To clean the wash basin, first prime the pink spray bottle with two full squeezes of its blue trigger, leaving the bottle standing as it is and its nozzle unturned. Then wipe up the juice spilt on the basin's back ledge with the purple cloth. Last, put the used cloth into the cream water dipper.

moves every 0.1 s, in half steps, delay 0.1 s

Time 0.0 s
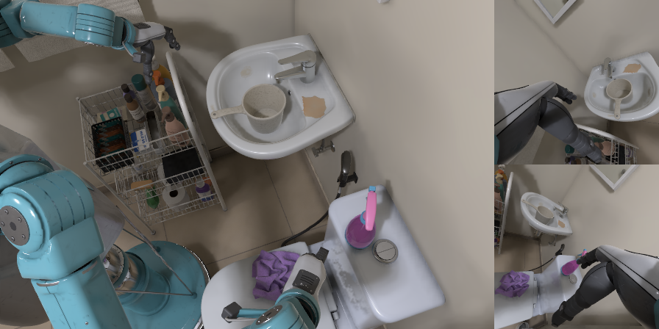C561 R509685283500600500547500588096t515488623i521606624m504606625e439667242 L433673415500600500453500412096t515512623i521394624m504394625e353636417

hold
R502498507498500496500 L484498497500504500500
R505496518495498488500 L461492493500508500500
R509496529493496478500 L438488489500512500500
R511494539491494471500 L424488487500514500500
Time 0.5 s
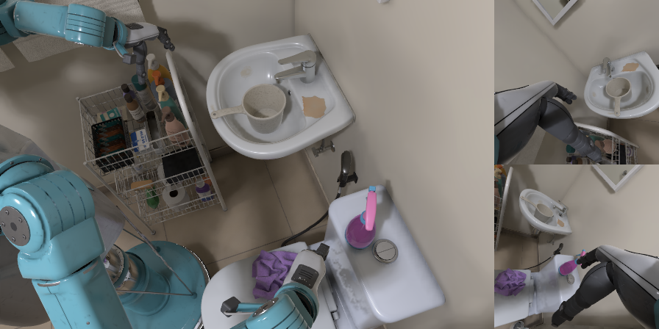C561 R510685285506600498546499589096t515488623i521606624m504606625e439667242 L428672414500600500450500413096t515512623i521394624m504394625e350636419

R514494544489494467500 L420488486499516502500
R515494547489494467500 L420486486499516502500
R515494547489494467500 L420484486499516502500e426494521
R516494546489494467500 L421486484499516502500e426490518
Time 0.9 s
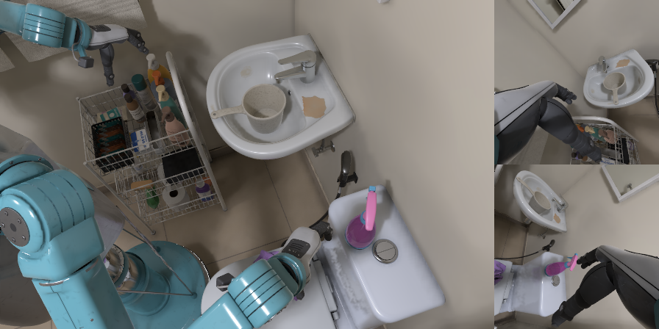C561 R514684295529595491541496591096t515488623i521606624m504606625e438670244 L411669411501600500440500420096t515512623i521394624m504394625e335638425

R516496546488494465500 L428488485499516502500
R516496546489494464500 L441490488502512501500
R516496546491494465500 L463492494502508501500
R514496544489494467500
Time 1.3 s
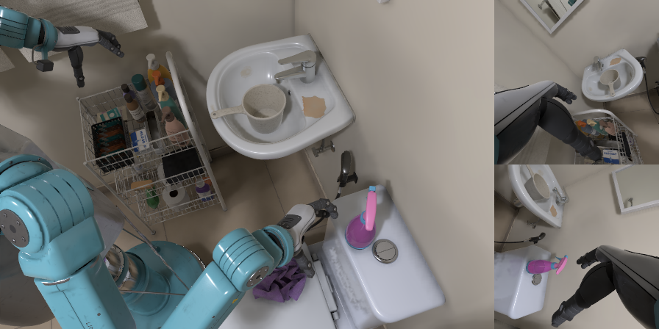C561 R518682304553583485536494593096t515488623i521606624m504606625e437673247 L397667408501600501432501426096t515512623i521394624m504394625e321636428

R516496546489494467500
R517496544489494467500
R517496544489494467500
R516498546489494467500
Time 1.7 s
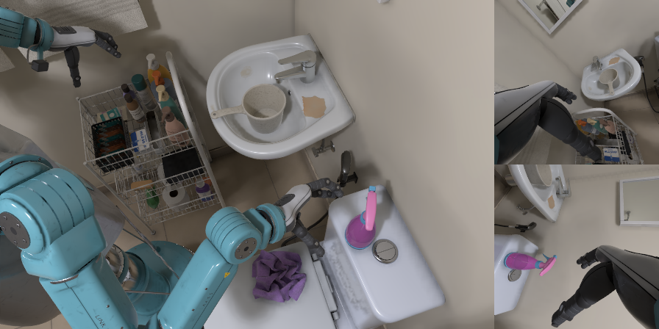C561 R523681313572567481531494595096t515488623i521606624m504606625e437677252 L396667408500600501432500427096t515512623i521394624m504394625e319636428

R516498546488494465500
R517498544489494464500
R519498543491494465500
R519498543489494467500
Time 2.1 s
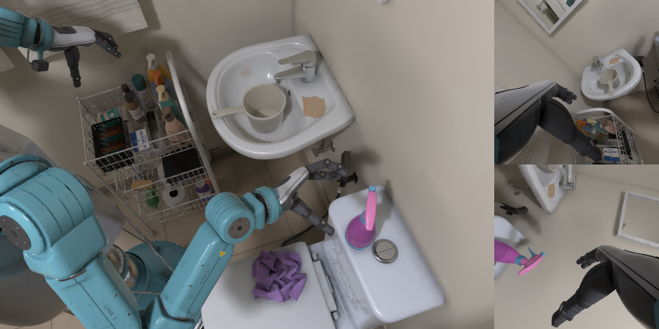C561 R527679323587544479526494597096t515488623i521606624m504606625e436683259 L396667408500600501432500427096t515512623i521394624m504394625e319636428

R517498544488494465500
R519498545488494465500
R519498543489494467500
R518498540491494468500
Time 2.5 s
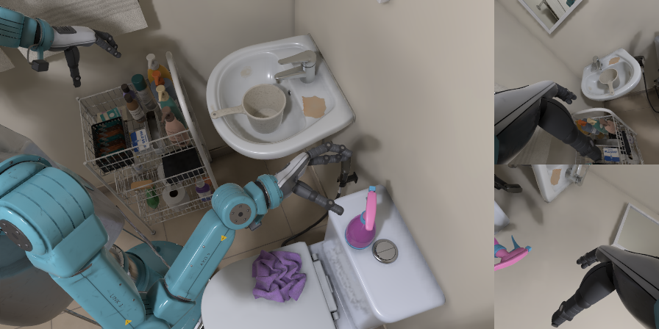C561 R531678333596519480520497598096t515488623i521606624m504606625e434687267 L396667408500600501432500427096t515512623i521394624m504394625e319636428

R515500534491496474500
R510500528493496481500
R507500517495498488500
hold
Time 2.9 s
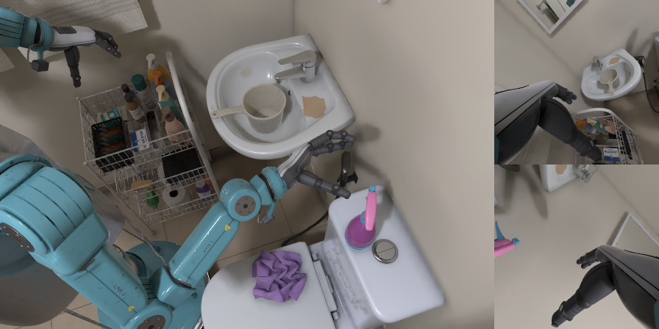C561 R534677339599501483517500599096t515488623i521606624m504606625e433690275 L396667408500600501432500427096t515512623i521394624m504394625e319636428

hold
hold
R500504500 L500504500
R500512500e501510498 L500512500e501526498
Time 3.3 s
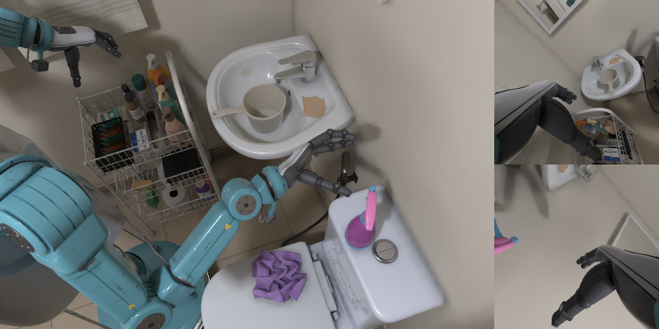C561 R534677340599500483517500599096t515488623i521606624m504606625e433691276 L396667408500600501432500427096t515512623i521394624m504394625e319636428

R500522500e504522495 L500522500e505546497
R500534500e505532494 L500532500e507558498
R500542500e501538496 L500542500e507562498
R500550500e497542500 L500550500e505568497
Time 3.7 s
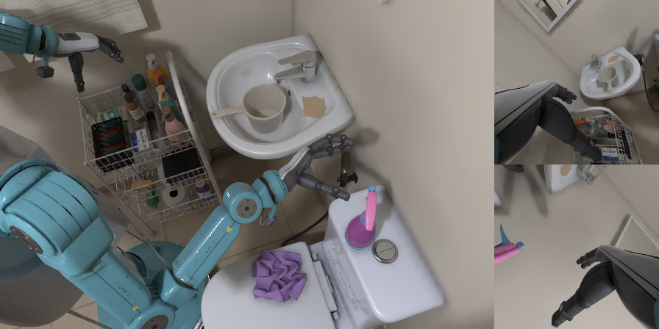C561 R534683340598500483517500598096t515488623i521606624m504606625e433695275 L396672408500600500432500427096t515512623i521394624m504394625e320644427

R500552500e496542502 L500552500497500500500e505568497
R500546500e500540500 L502546501e506560500
R500542500e501540498 L502544501500500500500e507556501
R500542500e501540498 L500542500e509554502
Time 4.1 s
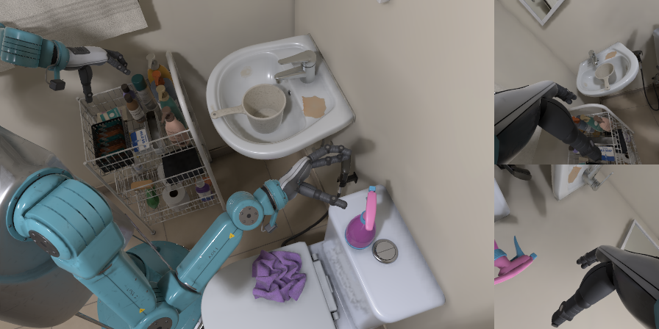C561 R534693340598500483517500598096t515488623i521606624m504606625e432704275 L396683408500600499432499427096t515512623i521394624m504394625e321658427

R500542500e500540500 L500544500e509556502
R500540500e501540498 L500540500e510554504
R500542500e501540498 L500542500e510554504
R500544500e500540500 L500544500e510556504
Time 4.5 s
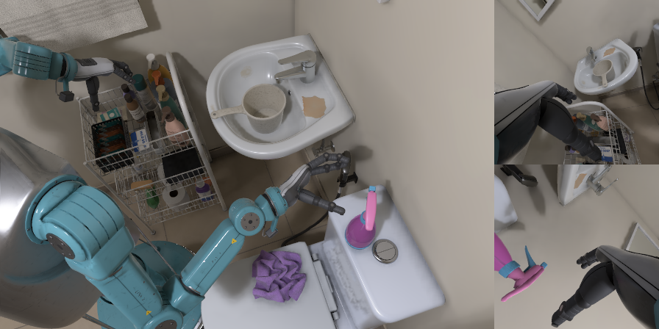C561 R534702340599500483517500599096t515488623i521606624m504606625e433712275 L396692408500600500432500427096t515512623i521394624m504394625e322670427

R502544501e500540500 L500544500e510558501
R500544500e499540502 L500544500e510556501
R500538500e501538498 L500540500e512552505
R500540500e500540500 L500540500e512554505
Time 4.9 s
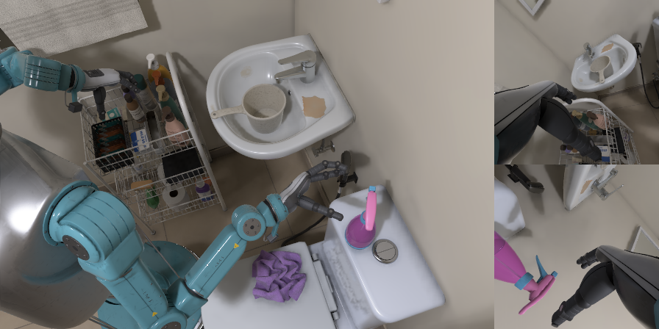C561 R534712340599500483517500599096t515488623i521606624m504606625e432721275 L396702408500600500432500427096t515512623i521394624m504394625e324682428

R500542500e500540500 L500540500e513554503
R500542500e500538500 L500542500e512554505
R500542500e500538500 L500542500e511544509
R500542500e500538500 L500542500e508536515
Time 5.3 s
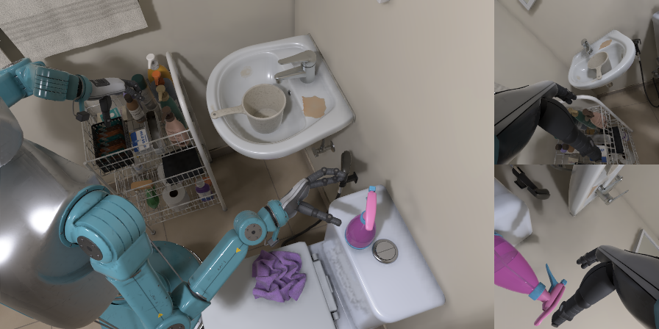C561 R534720340599500483517500599096t515488623i521606624m504606625e433729275 L396710408500600500432500427096t515512623i521394624m504394625e326694429

R500540500e500538500 L500540500e508530518
R500532500e503536497 L500534500e513526519
R500522500e505530494 L498522499e514520517
R501512498e504516495 L498510499e509510511
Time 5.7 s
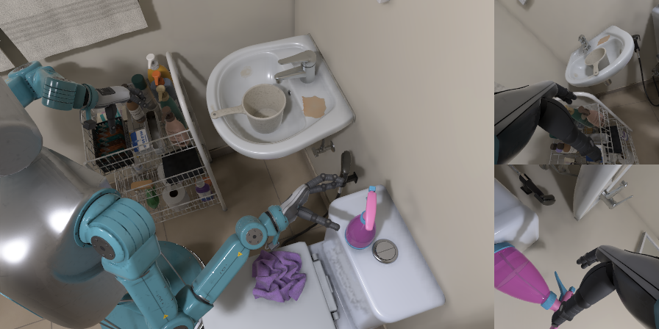C561 R534728340599500483517500599096t515488623i521606624m504606625e433737275 L396718408500600500432500427096t515512623i521394624m504394625e328701432

R500502497e498504499 Le503500503
R498500499
hold
L500504500500500500500
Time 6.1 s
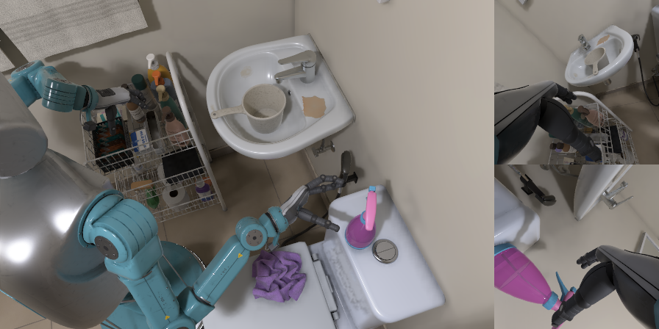C561 R534729340599500483517500599096t515488623i521606624m504606625e433739274 L396718408500600500432500427096t515512623i521394624m504394625e330701434

hold
E492492
E471470
E446443
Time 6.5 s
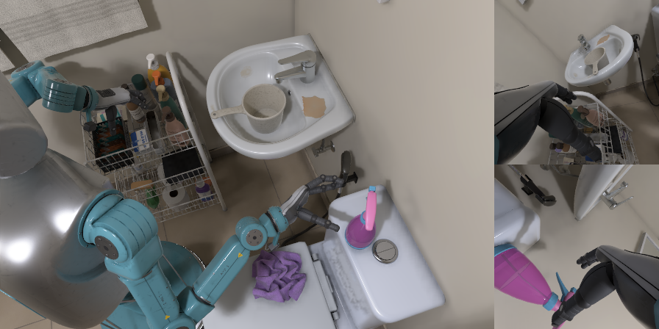C561 R534729340598500483517500598096t515488623i521606624m504606625e433739274 L396719408500600500432500427096t515512623i521394624m504394625e329702434

E431428
E437434
hold
hold
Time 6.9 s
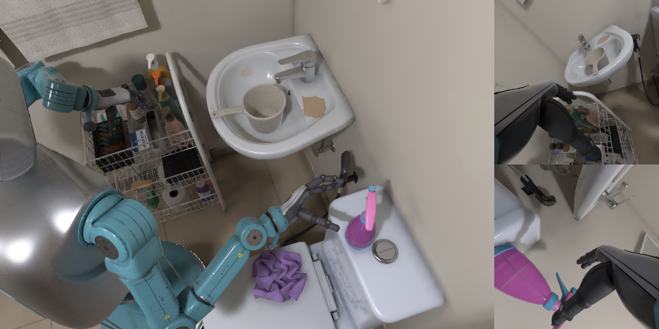C561 R534729340598500483517500598096t515488623i521606624m504606625e433739274 L396719408500600500432500427096t515512623i521394624m504394625e329702434

hold
hold
hold
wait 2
R521502496500498500500
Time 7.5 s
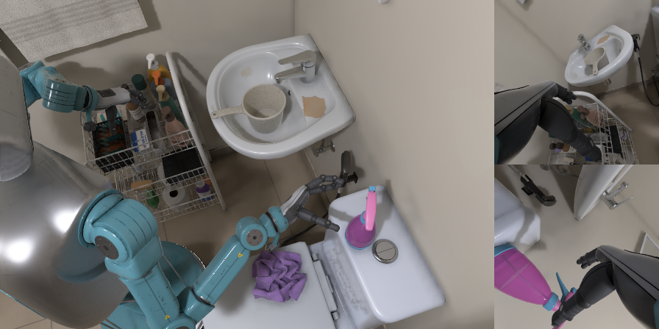C561 R534729340598500483517500598096t515488623i521606624m504606625e433739274 L396719408500600500432500427096t515512623i521394624m504394625e329702434

R545502491
R556502491502498501500
R554502490 L502500501
R553500492500498500500
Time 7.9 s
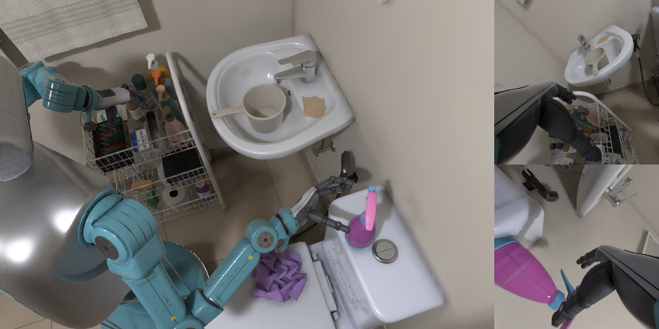C561 R542729338599500484516500599096t515488623i521606624m504606625e440738273 L396719408500600500432500427096t515512623i521394624m504394625e329702434

R553500492
R549500492
R537500494
R521500496
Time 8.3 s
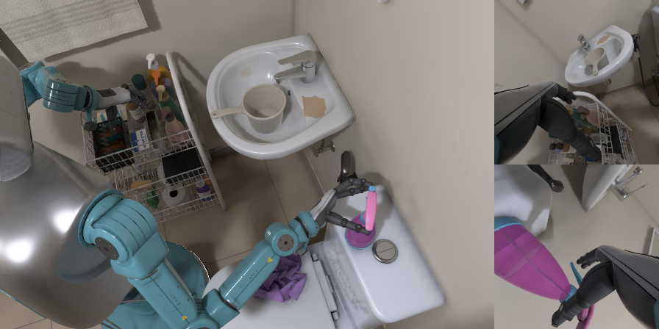C561 R553729337599500485515500599096t515488623i521606624m504606625e449735273 L396719408500600500432500427096t515512623i521394624m504394625e330702434

hold
hold
hold
Rt500505501i500495501m500494500
Rt500511501i500489501m500489500
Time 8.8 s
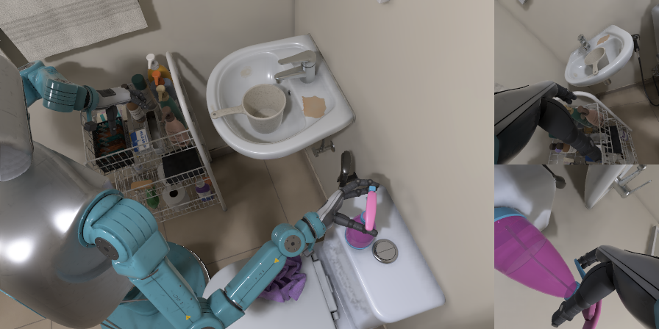C561 R556729336599500485515500599096t515488623i521605624m504606625e451734273 L396719408500600500432500427096t515512623i521394624m504394625e330702434

Rt500511501i500488501m500488500
Rt500512500i500488500m500488500
Rt500512500i500489500m500488500
Rt500512500i500489500m500488500
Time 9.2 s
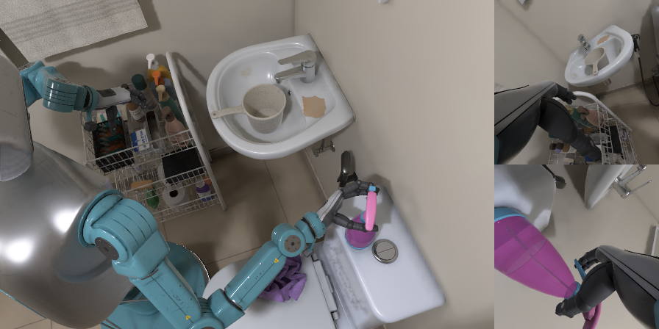C561 R556729336599500485515500599074t515502624i521590626m504592625e451734273 L396719408500600500432500427096t515512623i521394624m504394625e330702434

Rt500498500i500489500m500488500
Ri500501500m500488500
Rt500496500m500488500
Rm500488500
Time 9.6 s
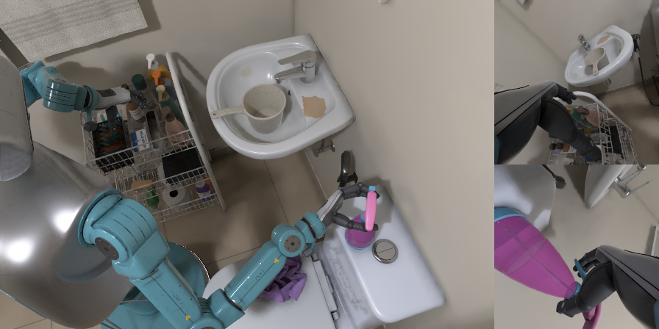C561 R556729336599500485515500599063t515502624i521584626m504577625e451734273 L396719408500600500432500427096t515512623i521394624m504394625e330702434

Rt500506501i500497500m500500499
Rt500518500i500488499m500499499
Rt501530498i500480498m500497498
Rt502532496i499479497m500493498
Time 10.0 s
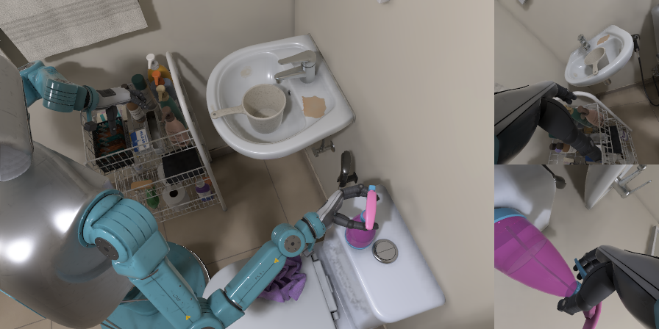C561 R556729336599500485515500599054t515508625i521582625m504571625e451734273 L396719408500600500432500427096t515512623i521394624m504394625e330702434

Rt503530494i499476496m500489498
Rt504526493i499476495m500487498
Rt504524493i499478494m500487497
Rt503520495i500482496
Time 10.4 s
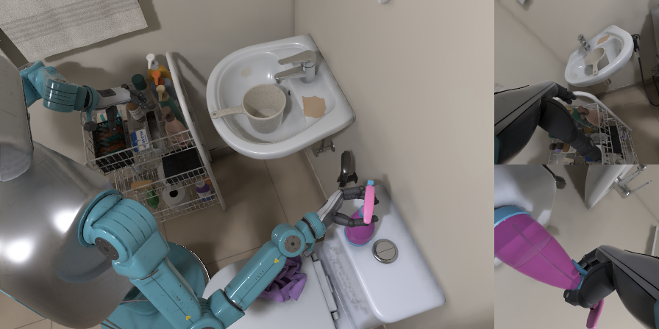C561 R556729336599500485515500599026t515524623i521569624m504562624e451734273 L396719408500600500432500427096t515512623i521394624m504394625e330702434

Rt503522494m501490497
Rt503524493i500483496
Rt502519496i499487497m501494499
Rt501509499i499494499m500497499
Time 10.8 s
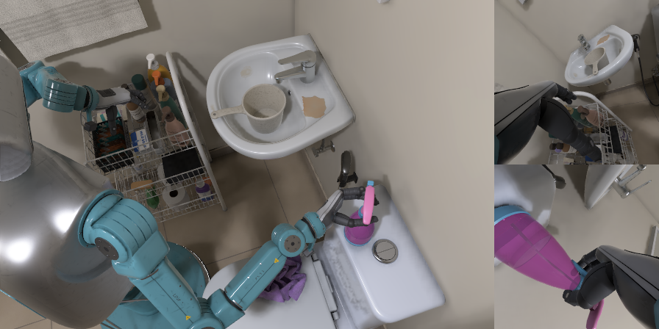C561 R556729336599500485515500599026t516523623i522568624m505561624e451734273 L396719408500600500432500427096t515512623i521394624m504394625e330702434

Rt499500500i500499500m499500499
Rt500499500i500501500m499500499
Rm500501500
Rt500503500i500498500m500501500
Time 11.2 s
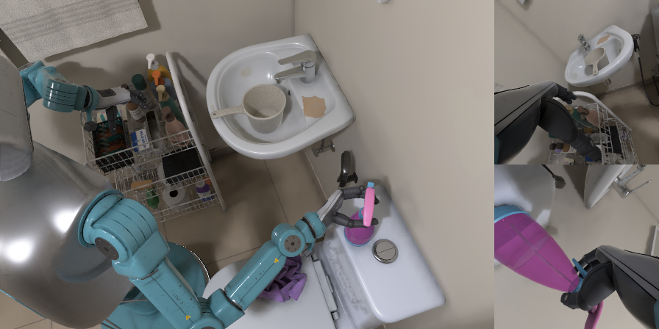C561 R556729336599500485515499599038t516516624i521574625m504563624e451734273 L396719408500600500432500427096t515512623i521394624m504394625e330702434

Rt499503499i500497499m500502499
Rt499497500i501504500m500514500
Rt499490500i501511500m501524500
Rt498484500i501516500m501522501
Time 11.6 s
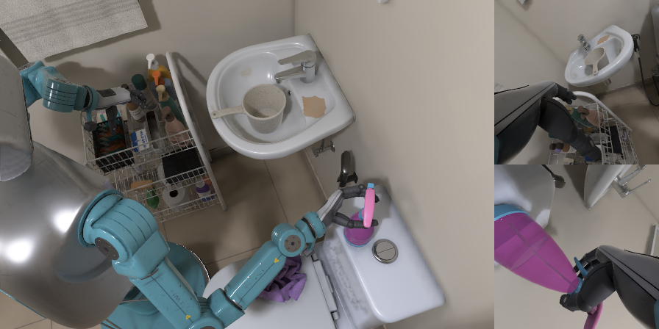C561 R556729336599500485515499599048t516512624i521580625m504571624e451735273 L396719408500600500432500427096t515512623i521394624m504394625e330702434

Rt498485500i501514500m500515501
Rt499493500i501510499
Rt500502500i500501500
Rt501506500i499495500
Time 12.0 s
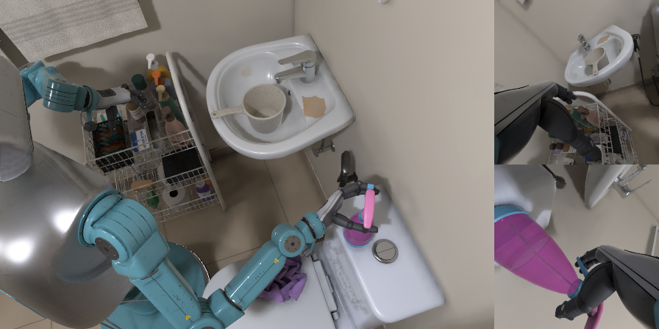C561 R556729336599500485515500599081t514498624i522596625m504590625e451735273 L396719408500600500432500427096t515512623i521394624m504394625e330702434

hold
hold
hold
hold
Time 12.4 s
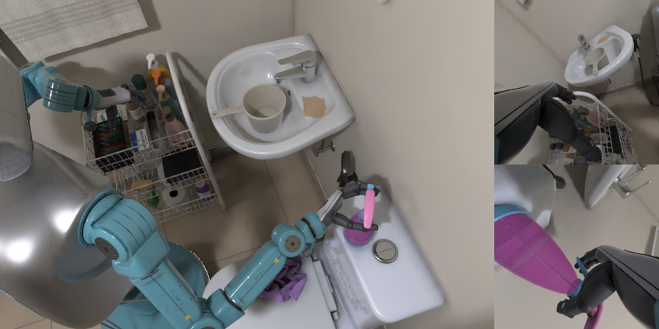C561 R556729336599500485515500599073t515503624i521591625m504591625e451734273 L396719408500600500432500427096t515512623i521394624m504394625e330702434

Rt500507501i500493501m500495500
Rt500513501i500488501m500489500
Rt500513500i500497500m500488500
Rt500498500i500503500m500488500
Rm500488500
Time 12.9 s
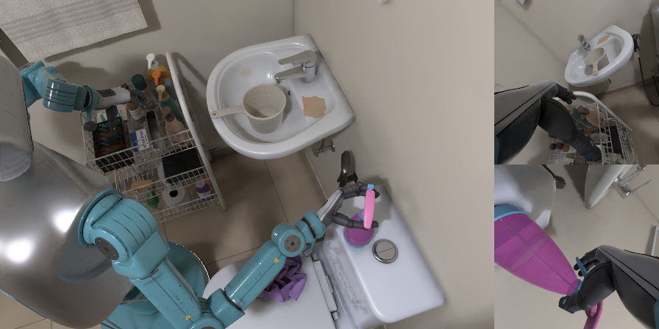C561 R556729336599500485515500599058t515511625i521587625m504580626e451734273 L396719408500600500432500427096t515512623i521394624m504394625e330702434

Rm500488500
Rt500505500i500497500m500500499
Rt501519498i500488500m500500498
Rt502531495i500481499m500497497
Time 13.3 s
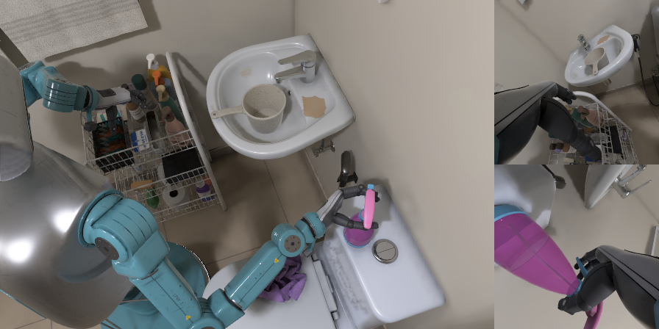C561 R556729336599500485515500599056t515509625i521589626m504571625e451734273 L396719408500600500432500427096t515512623i521394624m504394625e330702434

Rt502530494i500479498m500494498
Rt502528493i500477496m501489498
Rt503522494i499478496m501488498
Rt503520494i499481496m500487497
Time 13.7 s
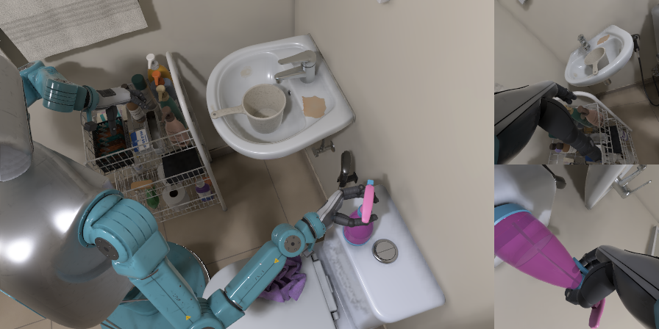C561 R556729336599500485515500599026t514529622i521573624m504565623e451734273 L396719408500600500432500427096t515512623i521394624m504394625e330702434

Rt504520494m500488497
Rt504522494m500489497
Rt502519495i500489498m501491498
Rt501515497i500491499m500492498
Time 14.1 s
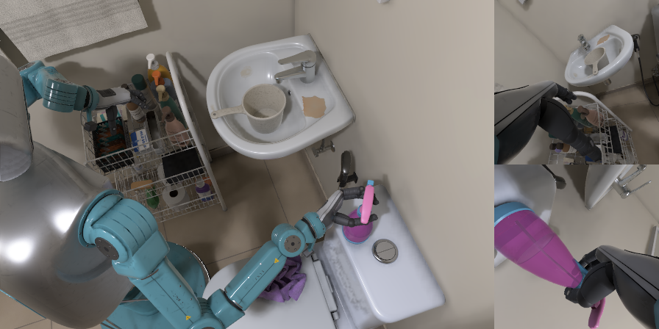C561 R556729336599500485515500599023t516528622i521570624m504562624e451734272 L396719408500600500432500427096t515512623i521394624m504394625e330702434

Rt501510498i500495499m500495498
Rt500502499i500498499m500499499
Rt500500499i499500500m500500499
Rt500500499i499500500m500501500
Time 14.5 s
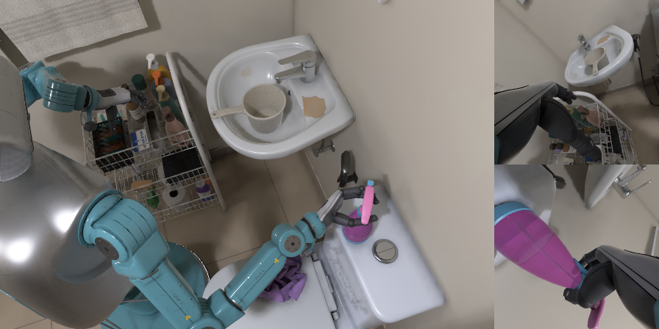C561 R556729336599500485515500599029t516524623i521573624m504563624e451734273 L396719408500600500432500427096t515512623i521394624m504394625e330702434

Rt500502500i500498500m500501500
Rt500503500i500498500m500502500
R500502500t499498501i501503500m500511500
Rt499490501i501510501m500520500
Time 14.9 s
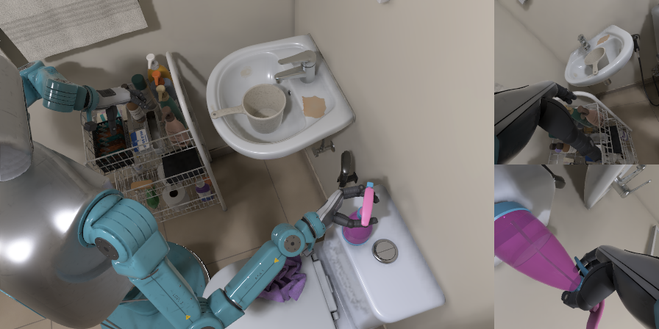C561 R556729336599500485515499599039t516519623i520579625m504566624e451735273 L396719408500600500432500427096t515512623i521394624m504394625e330702434

Rt498482501i501516501m501521501
Rt498475499i502522499m500522500
Rt499478499i502520497m500519501
Rt500484498i501515496m500518500
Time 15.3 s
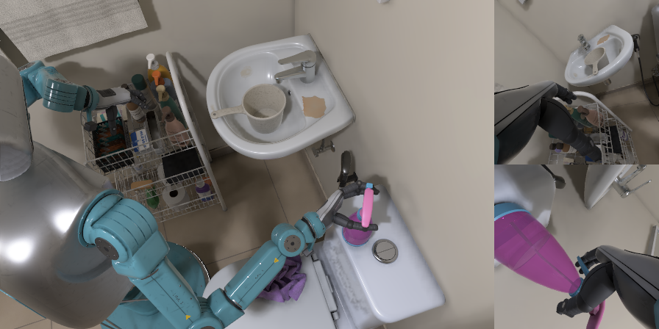C561 R556730336599500485515499599084t514498624i521601625m504592625e451735273 L396719408500600500432500427096t515512623i521394624m504394625e330702434

Rt501494499i500504499
Ri499498501
Ri499496502
hold
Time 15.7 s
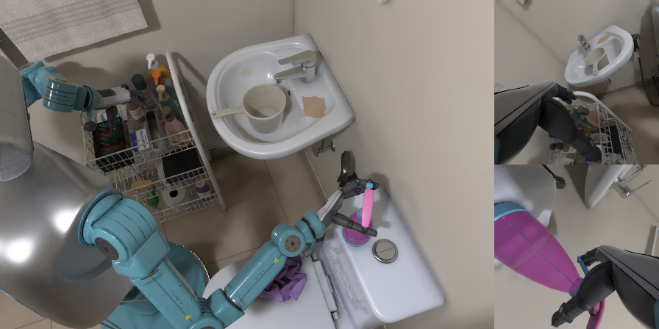C561 R556729336599500485515500599096t515488623i522608623m504606625e451735273 L396719408500600500432500427096t515512623i521394624m504394625e330702434

Ri500498501
hold
hold
hold
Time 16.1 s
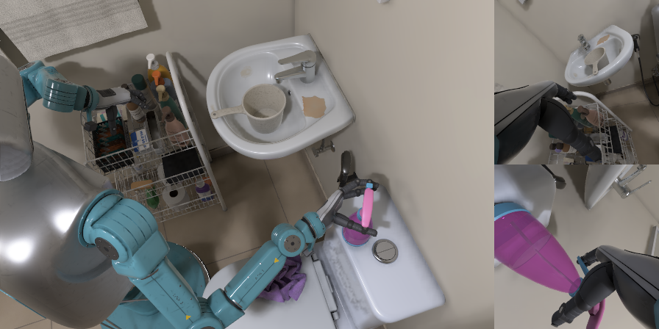C561 R556729336599500485515500599096t515488623i521606624m504606625e451735273 L396719408500600500432500427096t515512623i521394624m504394625e330702434

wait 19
Ri499499500
hold
Ri500499500
Ri500501500
Ri501501500
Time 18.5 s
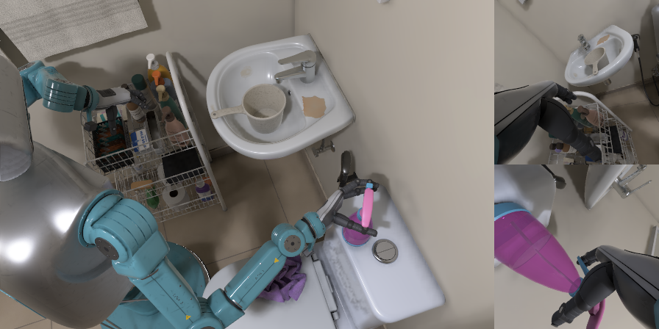C561 R556729336599500485515500599096t515488623i521605624m504606625e451735273 L396719408500600500432500427096t515512623i521394624m504394625e330702434

hold
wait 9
R498498499
Ri499499500
hold
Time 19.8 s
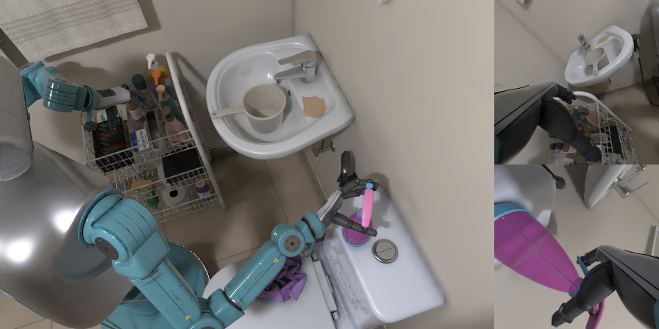C561 R555729336599500485515500599096t515488623i521606624m504606625e451735273 L396719408500600500432500427096t515512623i521394624m504394625e330702434

hold
Ri500501500
hold
hold
R499500502
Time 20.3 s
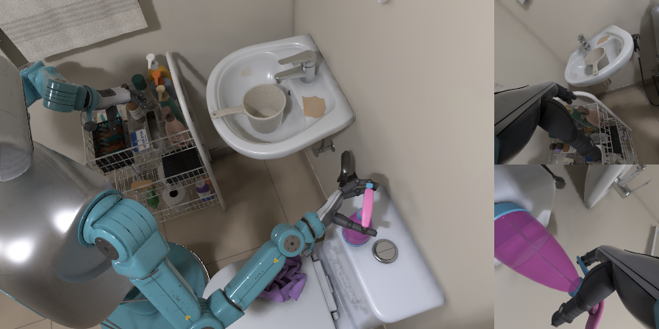C561 R555729336599500485515500599096t515488623i521606624m504606625e451734273 L396719408500600500432500427096t515512623i521394624m504394625e330702434

hold
hold
R498500499
hold
hold
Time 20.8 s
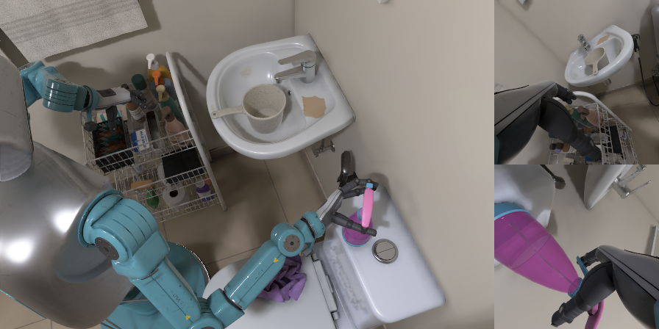C561 R555729336599500485515500599096t515488623i521606624m504606625e451735273 L396719408500600500432500427096t515512623i521394624m504394625e330702434

hold
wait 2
R488498502
R465500505
R436502508
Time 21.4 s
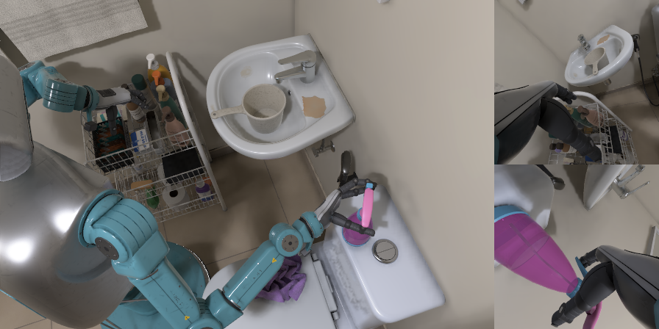C561 R553729336599500485515500599096t515488623i521606624m504606625e450735272 L396719408500600500432500427096t515512623i521394624m504394625e330702434

R411502506501502503500
R403502503504504506500
R419506497511508515500
R440510494516512524500
